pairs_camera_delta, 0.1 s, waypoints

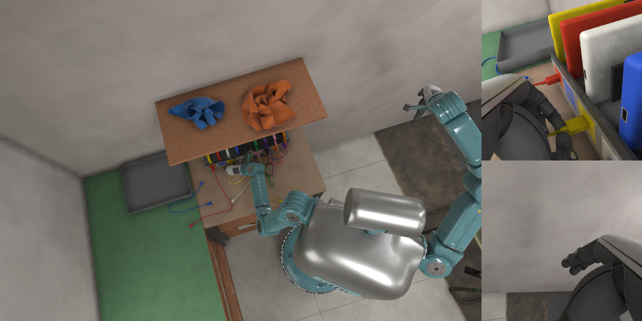R 599 -176 1065, 9 33 94, 39 -88 27, 96, tips 15 -12 123, 21 106 124, 4 106 125. L -48 30 1729, -8 -15 98, 96 -29 4, 0, tips 17 -37 105, 19 -55 107, 6 -44 67. Base. Camera 1653, -9 -33 -94

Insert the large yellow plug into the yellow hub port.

R: position x=+0 y=-1 z=+1 rotation rx=+0.1 ry=+0.0 rz=+0.0 | L: position x=+3 y=+3 z=-14 rotation rx=-0.3 ry=+0.1 rz=+0.1 grip=+12 thumb thumb_x=+0 thumb_y=+9 thumb_z=+3 index index_x=-2 index_y=-11 index_z=+1 middle middle_x=+0 middle_y=+0 middle_z=+4 | base forward=+0 left=+0 turn_left=+0.0
